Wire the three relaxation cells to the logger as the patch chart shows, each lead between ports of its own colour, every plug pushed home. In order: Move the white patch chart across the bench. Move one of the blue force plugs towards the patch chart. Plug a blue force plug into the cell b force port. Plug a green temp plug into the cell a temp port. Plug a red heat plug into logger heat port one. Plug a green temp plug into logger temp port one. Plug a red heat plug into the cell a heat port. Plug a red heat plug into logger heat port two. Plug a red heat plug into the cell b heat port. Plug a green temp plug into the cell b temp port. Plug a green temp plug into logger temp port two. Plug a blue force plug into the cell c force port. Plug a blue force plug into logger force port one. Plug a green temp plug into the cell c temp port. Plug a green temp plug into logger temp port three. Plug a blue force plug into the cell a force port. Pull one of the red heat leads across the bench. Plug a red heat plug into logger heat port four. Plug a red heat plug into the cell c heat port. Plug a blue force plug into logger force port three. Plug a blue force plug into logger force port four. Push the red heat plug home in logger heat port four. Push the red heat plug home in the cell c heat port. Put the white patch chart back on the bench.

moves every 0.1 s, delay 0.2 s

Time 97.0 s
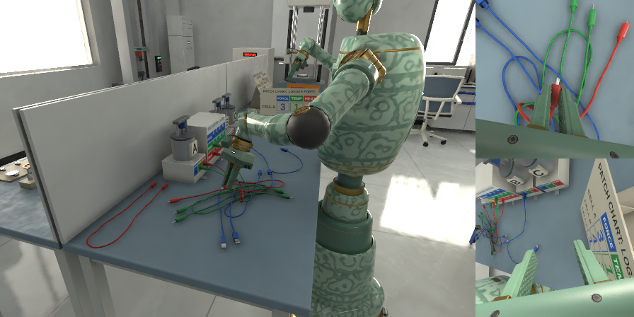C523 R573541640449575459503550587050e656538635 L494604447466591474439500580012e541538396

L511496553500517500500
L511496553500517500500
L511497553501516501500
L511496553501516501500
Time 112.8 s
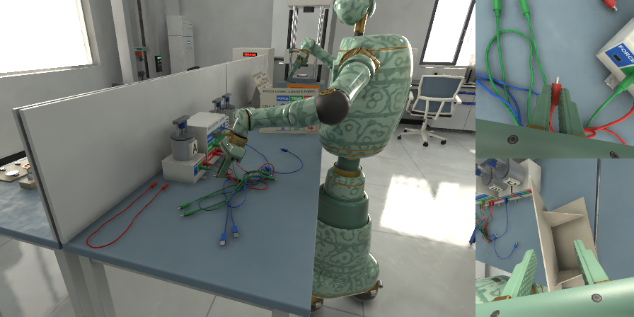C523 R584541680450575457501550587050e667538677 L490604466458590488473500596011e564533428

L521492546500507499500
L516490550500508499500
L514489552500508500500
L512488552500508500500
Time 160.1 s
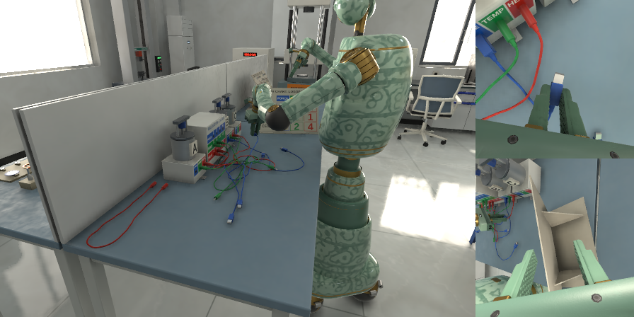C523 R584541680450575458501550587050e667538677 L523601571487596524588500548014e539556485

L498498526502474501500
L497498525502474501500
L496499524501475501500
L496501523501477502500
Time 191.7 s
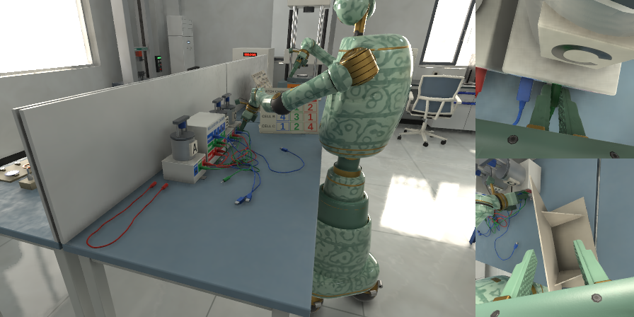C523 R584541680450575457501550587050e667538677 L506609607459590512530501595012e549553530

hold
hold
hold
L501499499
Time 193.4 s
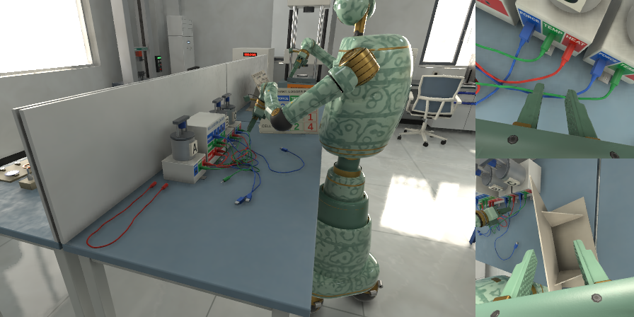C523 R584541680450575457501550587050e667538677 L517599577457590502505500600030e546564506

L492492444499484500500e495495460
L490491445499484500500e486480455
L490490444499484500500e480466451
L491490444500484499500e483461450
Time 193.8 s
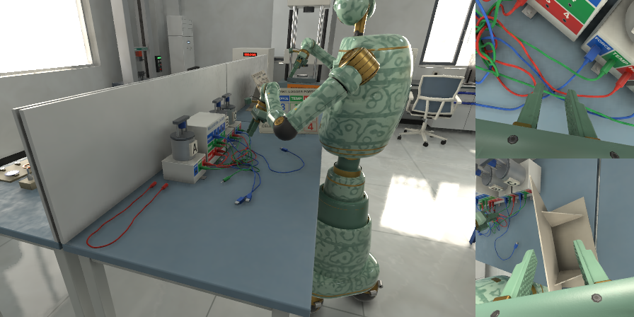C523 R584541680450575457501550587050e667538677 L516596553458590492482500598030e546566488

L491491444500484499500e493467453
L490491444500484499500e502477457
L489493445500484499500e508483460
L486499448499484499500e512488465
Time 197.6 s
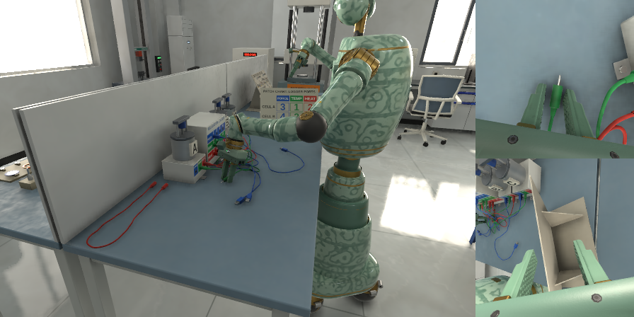C523 R584541680450575457501550587050e667538677 L493618481479596481433500574025e556551443

hold
L500500501500500500475
L499500501
hold
L499500500
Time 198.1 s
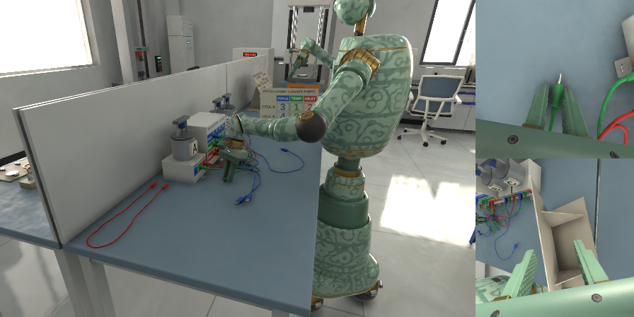C523 R584541680450575457501550587050e667538677 L493618481479596481433501574012e556551443

hold
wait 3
L500496500
L500491500
L501483500500501500500
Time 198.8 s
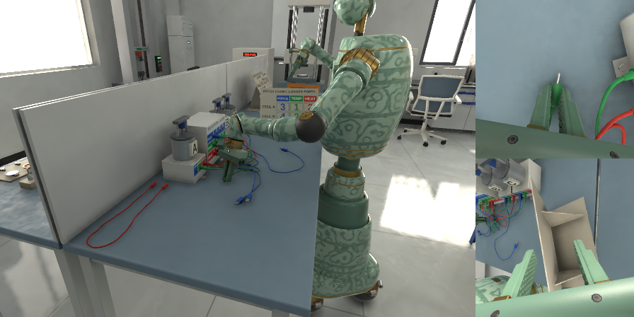C523 R584541680450575457501550587050e667538677 L493618481479596481433501574012e556551443

L504476502500502500500
L509469505499506501500
L515465509499511502500
L522465515498516502500
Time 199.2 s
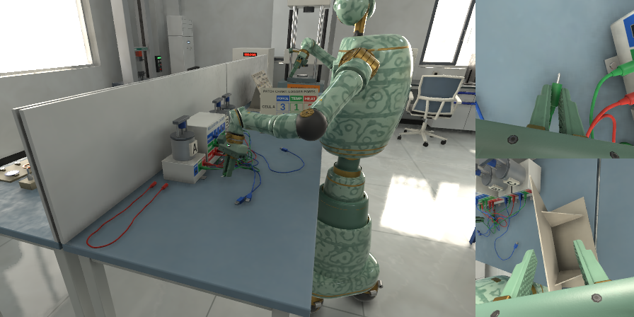C523 R584541680450575457501550587050e667538677 L493611482479596481434500575012e556549441

L526467520498520502500
L525475528498522503500
L522484536498523504500
L517494544498523504500
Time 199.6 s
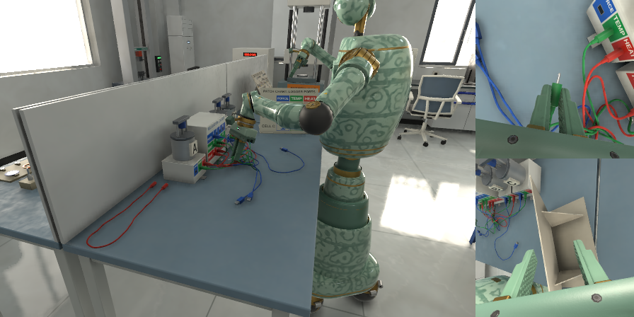C523 R584541680450575457501550587050e667538677 L501596488471595485453500588012e557542436

L512501549499523504500
L505503551500523504500
L499501552500523504500
L490498550501522504500
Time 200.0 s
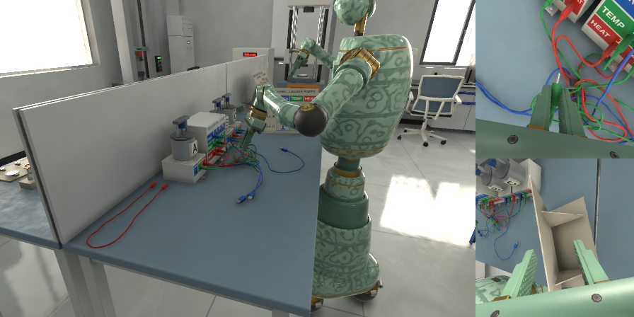C523 R584541680450575458501550587050e667538677 L509593506462592494485500599012e554547441

L483497545501521504500
L479501537501517503500
L478507528502512503500
L479511518502506502500
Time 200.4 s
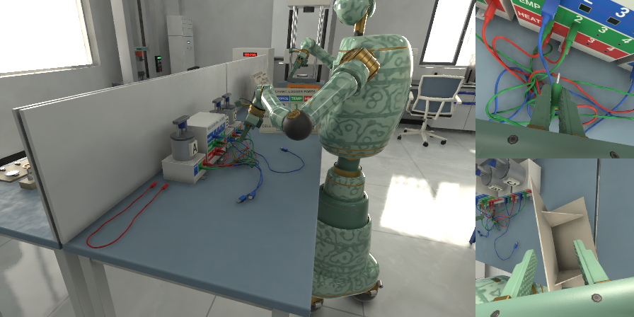C523 R584541680450575458501550587050e667538677 L505593528457590508519501598012e548554454

L481513510501503501500
L485511505
L489507503
L493503501
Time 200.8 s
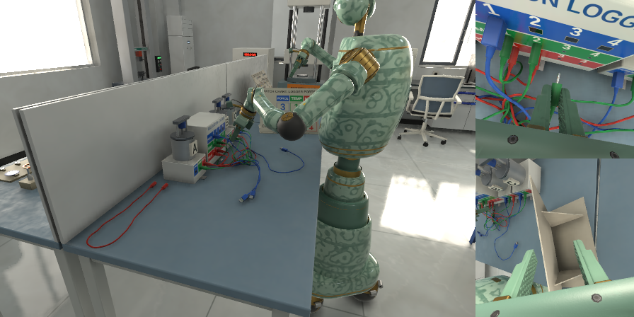C523 R584541680450575458501550587050e667538677 L496597537457589514531500595012e546557462

L496501500
L498500500
hold
hold
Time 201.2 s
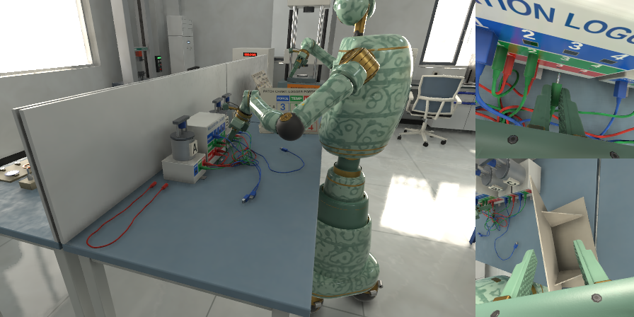C523 R584541680450575457501550587050e667538677 L493599538456589514531500595012e546557464

hold
L499500500
L498500501
L496500502499500500500
L495500502
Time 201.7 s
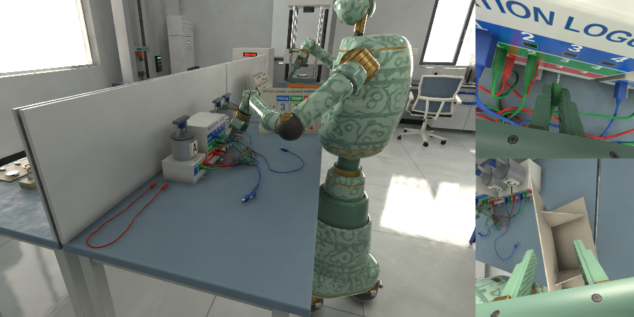C523 R584541680450575457501550587050e667538677 L492599538456589514531500595012e546557464

L496499502
L496499502
L496499501
L496499501
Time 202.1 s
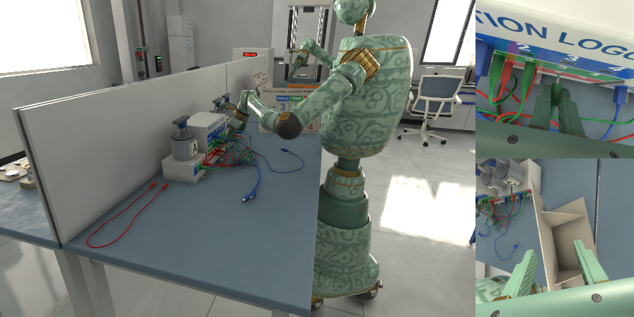C523 R584541680450575457501550587050e667538677 L490599539456589513531501595012e545557466

hold
L498500500
hold
hold
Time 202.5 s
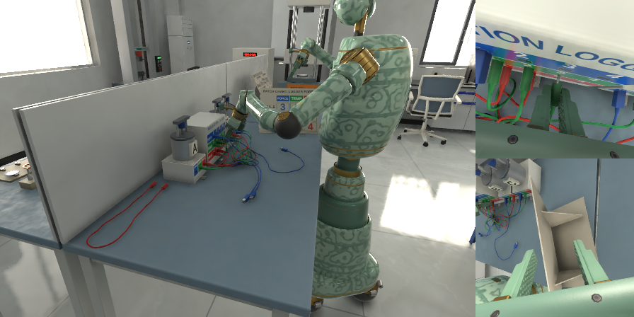C523 R584541680450575457501550587050e667538677 L489599539456589513531501595012e544557467

hold
L498500500
L497500500
L495500501
L492500502
L491500502
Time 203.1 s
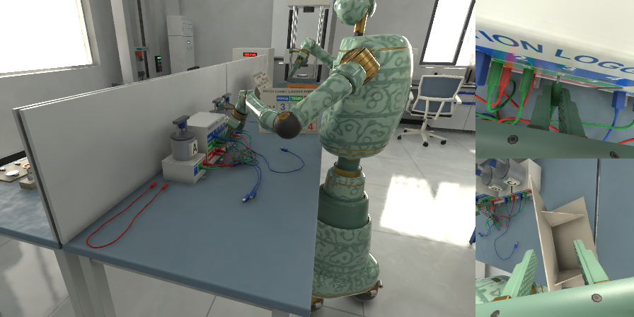C523 R584541680450575457501550587050e667538677 L488599539457589513531501595012e544557467

L491500502
L490500503
L491500502500499501500
L493500501
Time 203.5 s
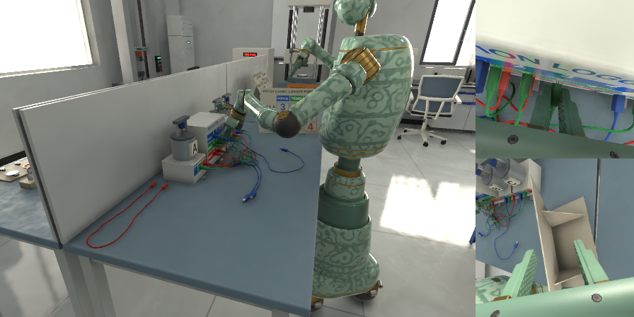C523 R585541680450575458501550587050e667538677 L487599540457589513531501595012e543557469

hold
hold
L497500500
L501500499
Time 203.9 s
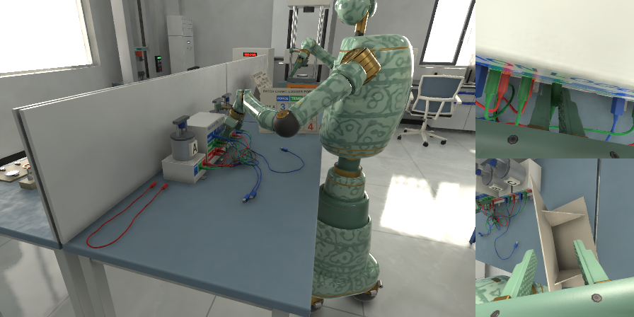C523 R585541680450575458501550587050e667538677 L486599540457590513530501595012e543557470

hold
L501500499
hold
hold
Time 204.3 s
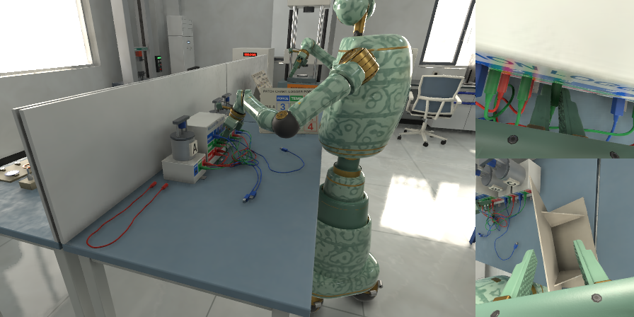C523 R584541680450575457501550587050e667538677 L486599540457589513530501595012e543557469

L501500499500500500519
hold
L501499500
hold
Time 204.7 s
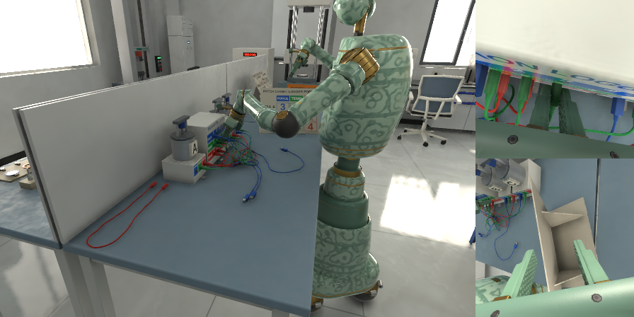C523 R584541680450575457501550587050e667538677 L486599540456589513530501595026e543557469

L501499500
L502496499
L505492498
L510486496
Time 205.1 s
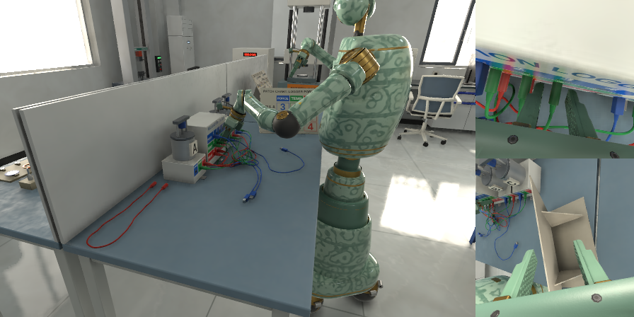C523 R584541680450575457501550587050e667538677 L486599540456589513530501595031e543557468

L515483493500498500500
L521483486500494499500
L527486479500490499500
L533493470499485499500
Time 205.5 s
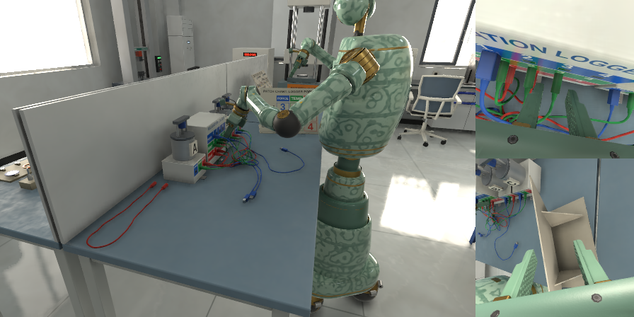C523 R584541680450575457501550587050e667538677 L490594538456589513529501596031e543555465

L537500463499481499500
L540503460500479499500
L540504458500478499500
L536505458499478499500
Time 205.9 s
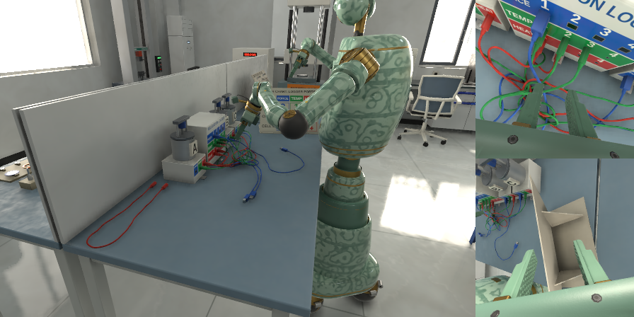C523 R584541680450575457501550587050e667538677 L504590526455589503509501600031e547553455

L529506457500478498500
L515507455500477498500
L501507453500477499500
L487508451500477499500
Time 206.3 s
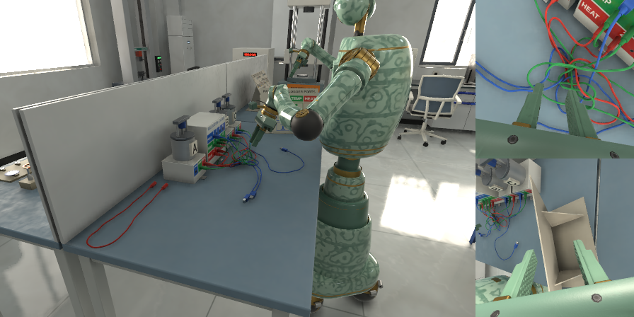C523 R584541680450575457501550587050e667538677 L519592509457590490477500597031e555549443

L478508450500478499500
L475507450500478499500
L476507450500478499500
L483508450500479500500
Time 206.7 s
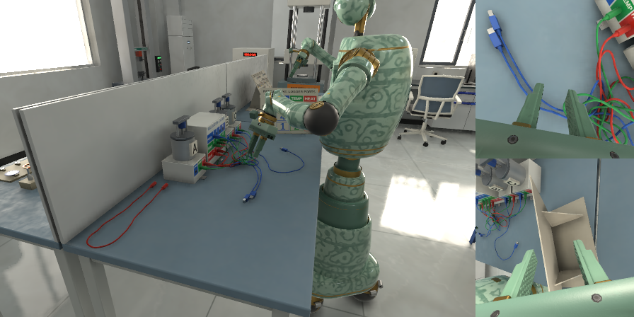C523 R584541680450575457501550587050e667538677 L515595488464590477446500584031e561542433

L491507449500479500500
L500508450501480500500
L505510454501481500500
L506512464500485500500
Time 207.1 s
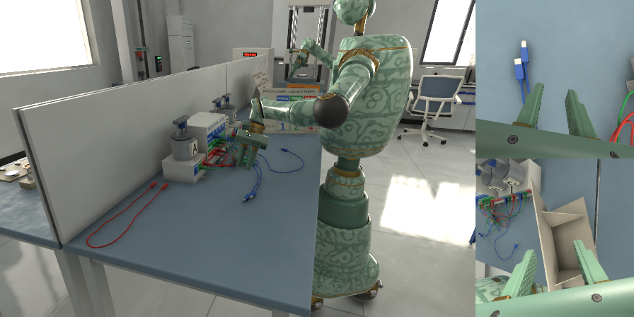C523 R584541680450575457501550587050e667538677 L508599465474590466422501562031e565535427

L505512475500490500500
L503510486500495500500
L502508495
L501504499
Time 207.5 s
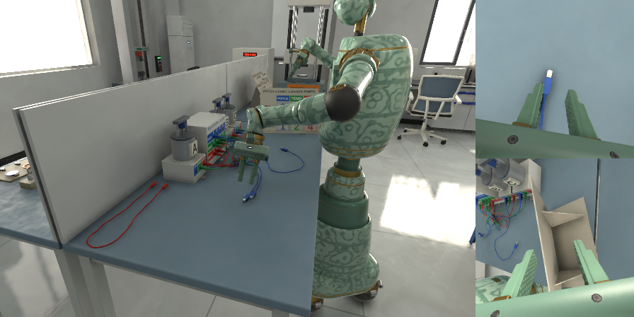C523 R584541680450575457501550587050e667538677 L510604449482591462410500543031e569529423

hold
L500500500
hold
L500500500500500500492
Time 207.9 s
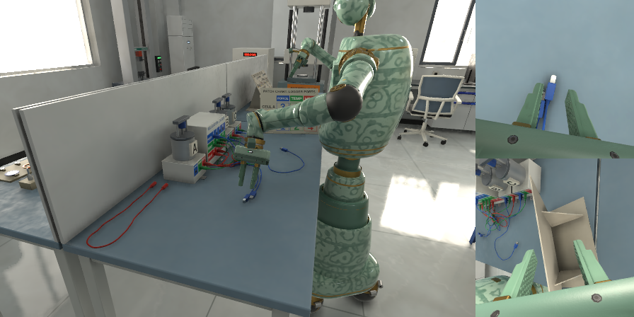C523 R584541680450575457501550587050e667538677 L510606448483591462409500542031e570529423

L502503497
L504507494500501500500
L505511491500502500500
L505514491500502500500
L503513494
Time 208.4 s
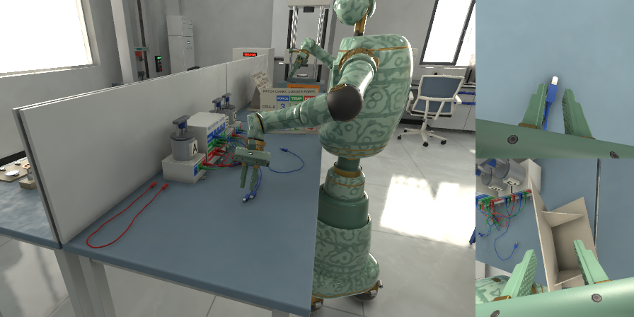C523 R584541680450575457501550587050e667538677 L511608447482591462409500542023e570529423

L501510498
L500506500
L499504501
L498503502
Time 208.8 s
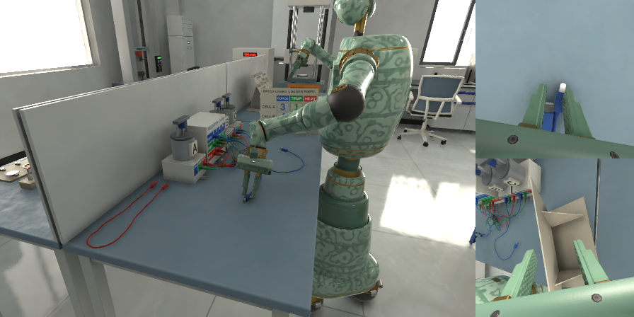C523 R584541680450575457501550587050e667538677 L512613444482591462410500544023e571530423

L496503502
L495503503
L495504503
L495505503
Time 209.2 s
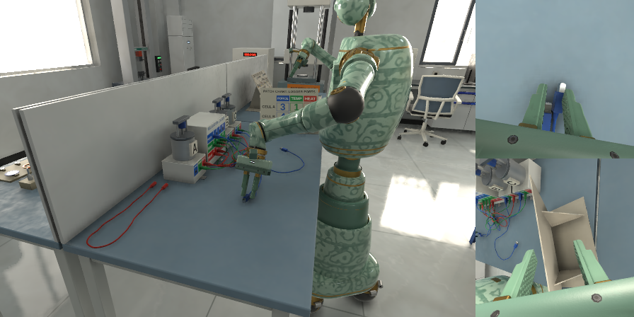C523 R584541680450575457501550587050e667538677 L511614444481591462410500544022e570531423

L496505502
L496502502
L495499502
L496499503
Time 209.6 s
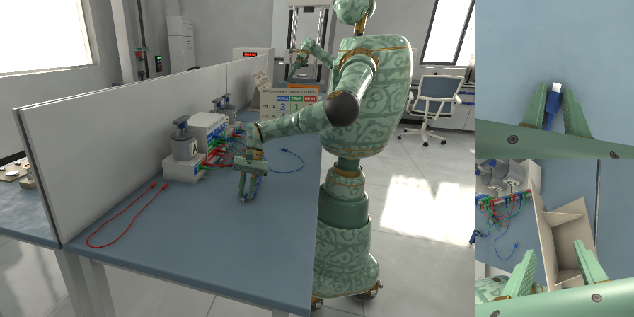C523 R584541680450575457501550587050e667538677 L509615446482591462410500544023e569534425

L497500502
hold
hold
hold
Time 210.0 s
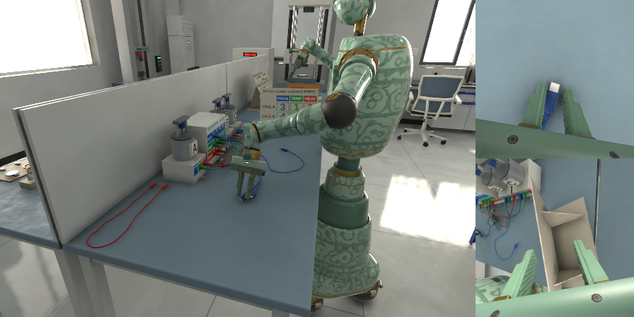C523 R584541680450575457501550587050e667538677 L507615447482591462410500544023e568535426

L500501501500500501497
L501502502
L503503504500500500500
L503504504
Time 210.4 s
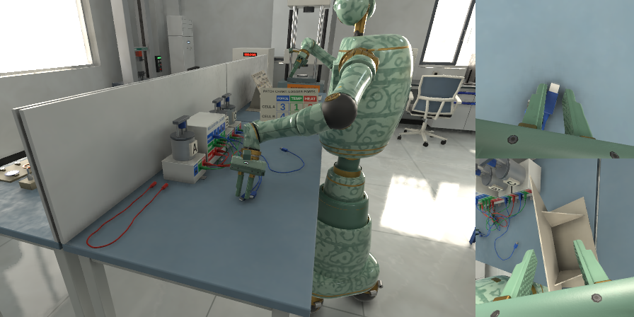C523 R584541680450575457501550587050e667538677 L507616447481591462410500544019e568535426

L503503504
L502502503
L502501502
hold
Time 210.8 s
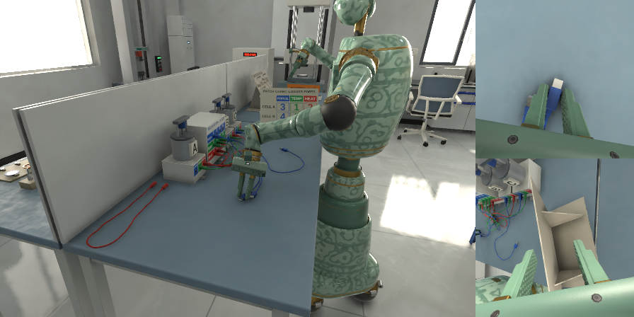C523 R584541680450575457501550587050e667538677 L508617448481591462410500544020e568537426

hold
hold
hold
L500500500500500500481
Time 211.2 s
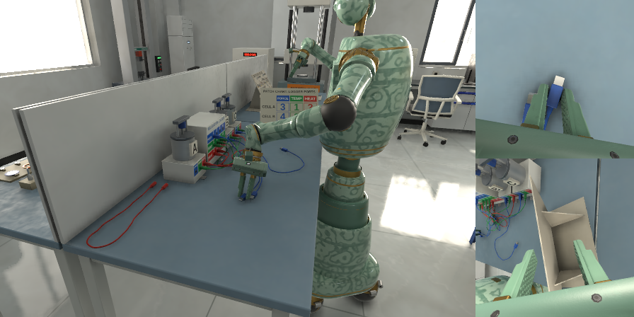C523 R584541680450575457501550587050e667538677 L509617449481591462410500544020e568537426

hold
L500500500
hold
hold
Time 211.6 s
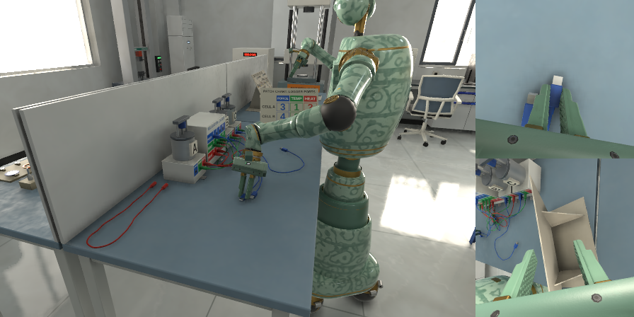C523 R584541680450575457501550587050e667538677 L508617449481591462410500544014e568537426

hold
L500496500
L500491500
L500484500500501500500
L499479501500503500500
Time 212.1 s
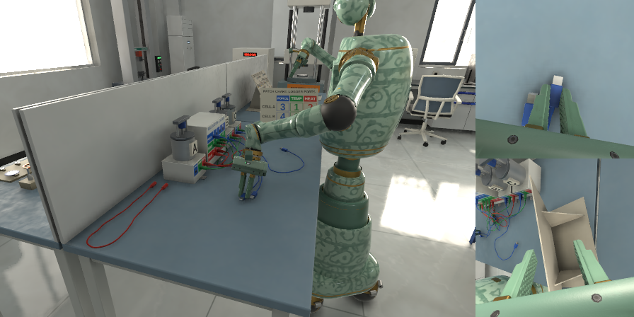C523 R584541680450575457501550587050e667538677 L508616449481591462410500544014e568537426

L495478504500508500500
L492480507500513500500
L487486510500518500500
L483491513500523500500
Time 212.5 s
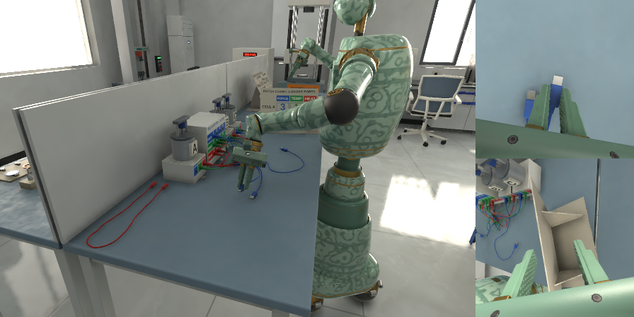C523 R584541680450575457501550587050e667538677 L507608450478591464414500551014e569532424

L482494515500526500500
L483494516500527501500
L483495517500527501500
L482495516500527500500
